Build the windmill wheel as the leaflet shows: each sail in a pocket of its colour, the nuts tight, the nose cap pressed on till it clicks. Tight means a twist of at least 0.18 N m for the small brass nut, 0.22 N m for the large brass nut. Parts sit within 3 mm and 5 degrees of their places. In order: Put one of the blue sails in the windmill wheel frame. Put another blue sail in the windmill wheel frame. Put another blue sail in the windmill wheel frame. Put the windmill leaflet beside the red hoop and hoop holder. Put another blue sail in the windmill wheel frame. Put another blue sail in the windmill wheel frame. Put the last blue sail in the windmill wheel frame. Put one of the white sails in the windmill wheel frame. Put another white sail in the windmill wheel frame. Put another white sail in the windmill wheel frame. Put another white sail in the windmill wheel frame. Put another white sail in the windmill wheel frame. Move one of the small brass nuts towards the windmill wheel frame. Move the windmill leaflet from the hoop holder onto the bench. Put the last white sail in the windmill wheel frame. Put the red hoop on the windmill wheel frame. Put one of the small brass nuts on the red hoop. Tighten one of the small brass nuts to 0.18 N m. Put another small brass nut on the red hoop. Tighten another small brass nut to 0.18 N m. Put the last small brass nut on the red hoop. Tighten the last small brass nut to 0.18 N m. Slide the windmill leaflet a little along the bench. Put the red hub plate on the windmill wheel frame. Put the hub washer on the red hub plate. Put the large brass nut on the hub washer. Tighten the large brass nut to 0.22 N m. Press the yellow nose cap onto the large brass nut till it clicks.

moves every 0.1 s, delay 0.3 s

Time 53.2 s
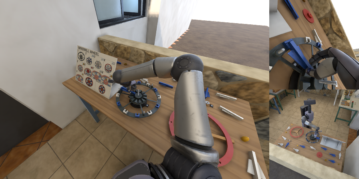C546 R489617358508599491552503586016t513525604i520554605m506554605r491534555e536542310 E474546

R509465502
R520462506501500501500m500504500
R537469511
R552481517502500502500e546503488
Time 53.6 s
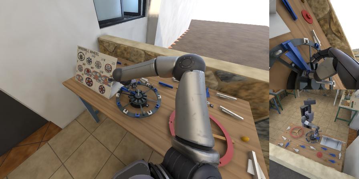C546 R490612359508599491551503586035t513516604i520563605m505563605r491534555e538541309 E474546

R562492520502500502500e551510488
R565497522502500502500e552516487
R566499522502500501500e548518486
R566499522503500501500
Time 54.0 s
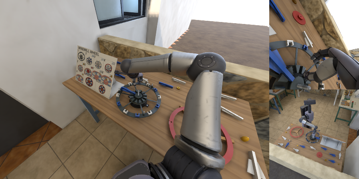C546 R505604364506600493551503586038t513514604i520564605m505565605r491534555e551540305 E474546

R566499522503500501500
R567499522503500502500
R566500522e535525484
R566500522502500502500
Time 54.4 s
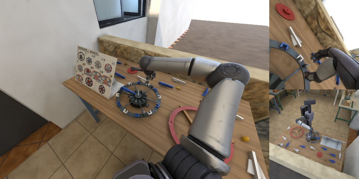C546 R527604372504600495551502586038t513514604i520564605m505565605r491534555e566546301 E474546

R566501522502500502500
R565504521503500502500
R557516518
R545529515
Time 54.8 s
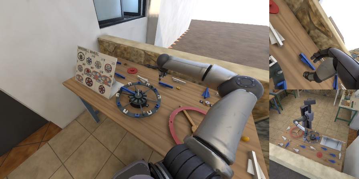C546 R548604380501600497551502586038t513514604i520564605m505565605r491534555e577554296 E474546

R529539509501500500500
R515540505
R506529501
hold
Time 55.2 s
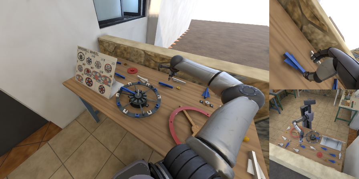C546 R564610385500600499551501586038t513514604i520564605m505565605r491534555e580559294 E474546

hold
hold
hold
R499511499t500505500i500496500m500495500
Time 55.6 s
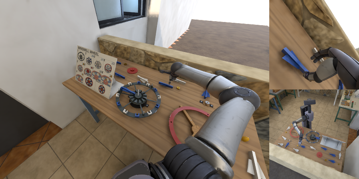C546 R567619386500600500551500586038t513514604i520564605m505565605r491534555e581562295 E474546

R499523498e500508503
R499531498i500496500m500495500
R499529499t500504500i500496500m500495500
R499519499i500496500m500495500
Rt500503500i500496500m500495500
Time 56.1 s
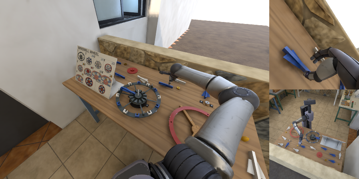C546 R566623386500600500551500586030t513518604i520561605m505560605r491534555e581564296 E474546

Rt499503500i500496500m500495500
Rt499503500i500496500m500495500
Rt500503500i500496500m500495500
Rt500504500i500496500m500495500
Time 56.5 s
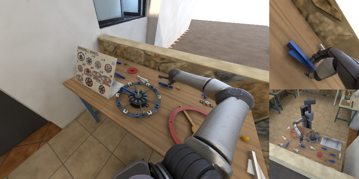C546 R566630385500600500551500586022t513521604i520557605m505555605r491534555e580565297 E474546

Rt500504500i500496500m500495500
Rt500504500i500496500m500495500
Rt500504500i500496500m500495500
Rt500500501i500495500
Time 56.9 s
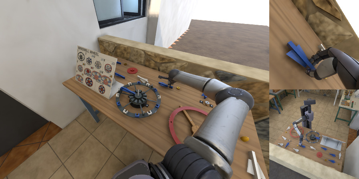C546 R566630385500600500551500586013t513525604i520552605m505549605r491534555e580565297 E474546

Rt500499500i500495500m500500499
Ri500495500
R499499500t500507498i499499499m500497498
R499497500t501514496i499498498m500493498r500500499
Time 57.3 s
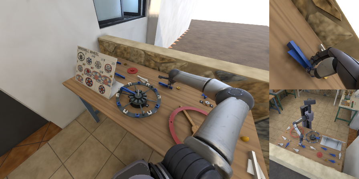C546 R566630385500600500551500586008t513526605i520547605m505545606r491534555e580565297 E474546

R499488499t502518494i498496497m499492497r500500497
R498475499t502516495i498494498m499492497
R494462497500503500500i498493498m499491496
R487451495500506500500t501514496r500500498
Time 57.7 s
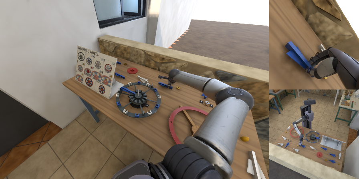C546 R566630386500600500551500586006t513527604i520547605m506545605r491534554e580565296 E474546

R477448491500511500500r500500498
R465450487500515500500
R456458484500520500500t500515495r500501498e478471510
R451468482499522500500
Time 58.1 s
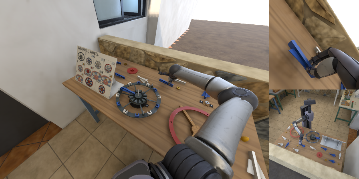C546 R565620385500600500553500585005t513528604i519547605m505544606r491534552e580562295 E474546

R448478482499524500500
R448486481499524500500r500501498
R447491481499524500500
R447495481500524500500e459483517
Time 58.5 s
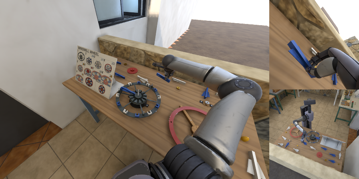C546 R550604380499600500571501570005t513527605i519546605m506544606r491535549e572551299 E474546

R447497481500524501500e458487517
R448498481500524501500e457491516
R448499481499524501500e455493515
R447500480499524501500e454496514
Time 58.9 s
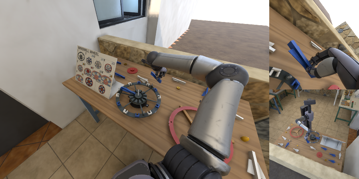C546 R533601374499600500588501548005t513527605i519546605m506544606r491535547e558544304 E474546

R448503481500523501500e454499513
R450507481500522500500e453499510
R458515484500519500500e457501507
R469524488500514500500
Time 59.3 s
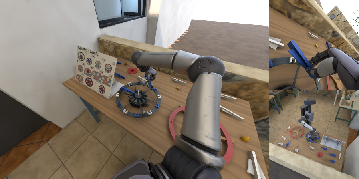C546 R519601368498600500597502525005t513527605i519546605m506544606r491535547e547542308 E474546

R481525492500509501500t500515495i499494497m499491494r500501499
R491517496
hold
hold
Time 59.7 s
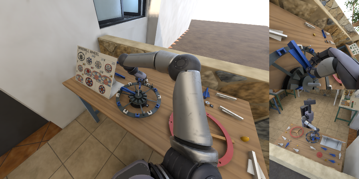C546 R504606363498600500600502503005t513527605i519546605m506544606r491535547e533542311 E474546

hold
R500501500500498499500
R502502502500496499500t499515495i499495498m498491496
R503504503500494498500
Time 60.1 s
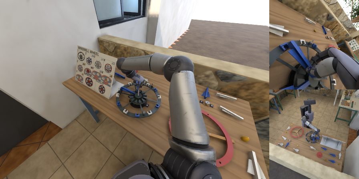C546 R502610362497600500600503499005t513527605i519546605m506544605r491536546e531544312 E474546

R503504503500493498500
R502506502
R501507500
R500508499
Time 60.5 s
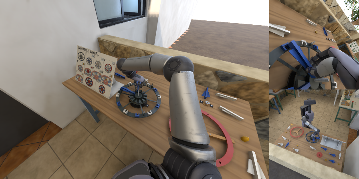C546 R503612363499600500600501504005t512527605i519547605m503544605r491536546e531544312 E474546

R500509499
R499509499
R499508499
R499505499
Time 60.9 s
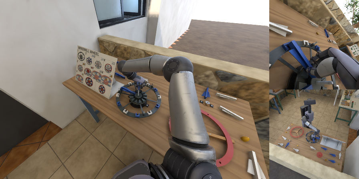C546 R503614364500600500600500507005t512527605i519547605m503544605r491536546e530545312 E474546

hold
hold
hold
Rt500511497i500496499m501492496
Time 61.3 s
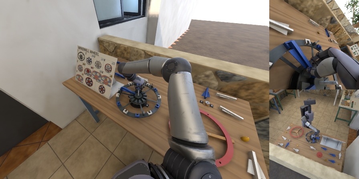C546 R503617364500600500600500507005t512528604i519547605m503544605r491536546e530546313 E474546

R500500499t500504499i500499500m501498499
Rt500499500i500501500m500501500
Rt500498500i500502500m499502500
Rt500497500i500503500m499503500
R499498498t500496500i500505500m499504500
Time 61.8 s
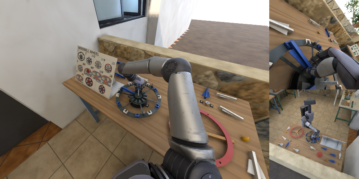C546 R503617364500600500600500507006t512527605i520547605m504545606r491536546e530546313 E474546

R499491498t500490500i500512500m500515500r500499504
R499483499t501490500i500514500m501517500r500497505e504495497
R499474499m502514500r500498506e504492496
R499469499i500506500r500499505e504490494
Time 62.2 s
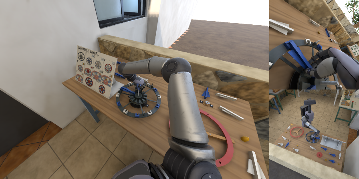C546 R503617364500600500600500507014t512523605i520551605m503549606r491536547e530546313 E474546

R499465499r500500504e503488493
R500465499
R500474499m501500500
hold
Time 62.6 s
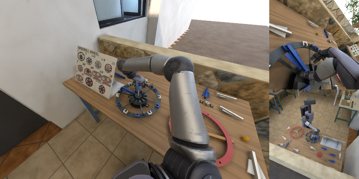C546 R503611364499600500600501507037t513514605i520564605m504564606r491534553e531544312 E474546

R499495498
hold
hold
B502497495
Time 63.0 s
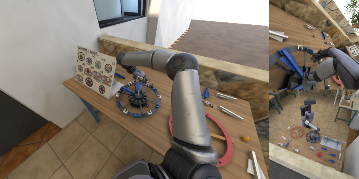C546 R503602364499600500600501507038t513513605i520564605m505565606r491534555e532541310 E474546

B508489482
B516477464
B522467448
B525461439
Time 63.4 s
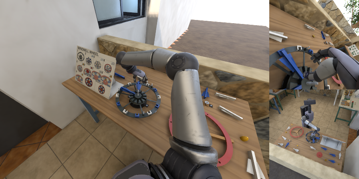C546 R504601364500600500600500507038t513513605i520564605m505565606r491534555e532541311 E474546

B525461439
B522466447
B516475461
B509487480
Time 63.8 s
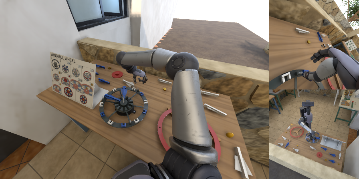C546 R503602364499600500600501507038t513513605i520564605m505565606r491534555e531540309 E474546

hold
R497497497
hold
hold
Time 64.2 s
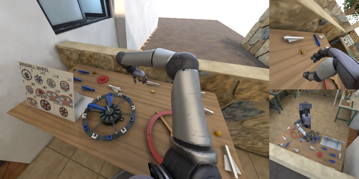C546 R503602363499600499600501507038t513513605i520564605m505565606r491534555e530540309 E474546

hold
hold
hold
R516499501500502500500
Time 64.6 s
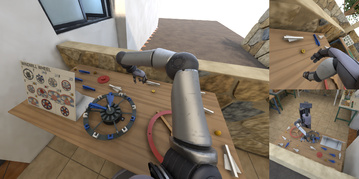C546 R503602364499600500600501507038t513513605i520564605m505565606r491534555e531540310 E474546

R533499504500505500500
R551499507500508500500
R560499508500509500500e536503496
R564499509500509500500e538506495
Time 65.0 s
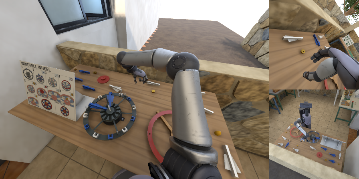C546 R508602365500600500600500505038t513513605i520564605m505565606r491534555e534540310 E474546

R566499509500509499500e537508495
R566499510501510499500
R566499509500510499500
R566499509500510499500
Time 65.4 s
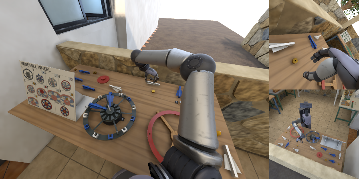C546 R525601367499600500600501496038t513513605i520564605m505565606r491534555e543541309 E474546

R566500509500510499500e524511496
R566501510501510499500e522514498
R566503510501510500500
R566508509500509500500
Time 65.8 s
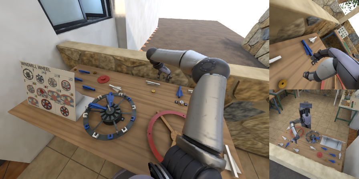C546 R549601371500600499599500483038t513513605i520564605m505565606r491534555e555544306 E474546

R563514509500509499500
R557524508500508499500
R547532506501507499500
R532537504501505499500
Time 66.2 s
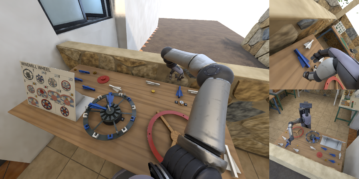C546 R571604375499600500596501472038t513513605i520564605m505565606r491534555e560550307 E474546

R519536502
R508526501
hold
hold
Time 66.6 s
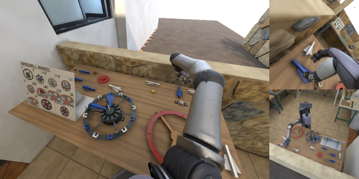C546 R584615377500600500594500466038t513513605i520564605m505565606r491534555e560557310 E474546

hold
hold
R500510501t500506500i500495500m500494500
R501522503
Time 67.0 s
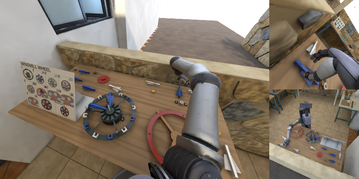C546 R585619377500600500594500466038t513513605i520564605m505565606r491534555e560559310 E474546

R501529504t500506500i500495500m500494500
R501528503t500505500i500495500m500494500
R500519501t500505500i500495500m500494500
R500509499500501500500t500505500i500495500m500494500
Rt500505500i500495500m500494500e501506501
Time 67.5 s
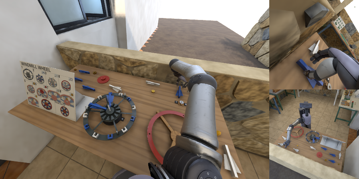C546 R585625378500600500594500466028t513519605i520560605m505559606r491534555e558562312 E474546

R499500499500500501500t500506499i500495500m500494499
Rt500506499i500495500m500494499
Rt500505500i500495500m500494500
Rt500499500i500495500m500499500
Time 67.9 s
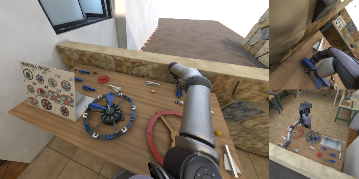C546 R585630379500600500594500465016t513524605i520554605m505552606r491534555e557565313 E474546

Ri500494500
Rt500503499i500499499m500497498
Rt500510497i499498498m499495498r500500499
Rt501516495i499496497m499493497r500500497
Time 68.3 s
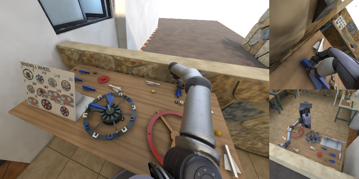C546 R585630379499600500594500466008t513528605i520548606m506548606r491534555e558566313 E474546

Rt501517495i499494498m499492497
R499497499
R499495499r500500498
R499488499i498493497m500491496r500500498
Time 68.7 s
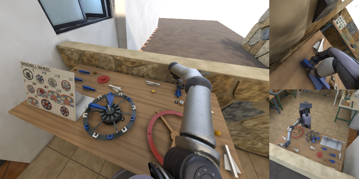C546 R585630379499600500594501466006t513529604i520547605m505547605r491534554e558566313 E474546

R500476499t501514495r500500498
R500461499
R500449499r500501498
R499443499
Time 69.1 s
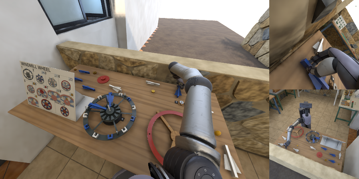C546 R585628379499600500594500466005t513529605i520547605m505547606r491534551e558564313 E474546

R499442498
R499453498t501515495i499494498r500501498
R500470498
hold
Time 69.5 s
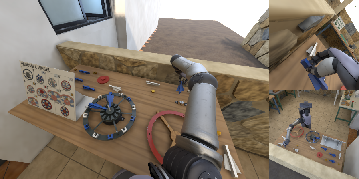C546 R585612379499600500594501466005t513529605i519547605m506546606r491535549e558557311 E474546

hold
hold
R499499499
B499500501
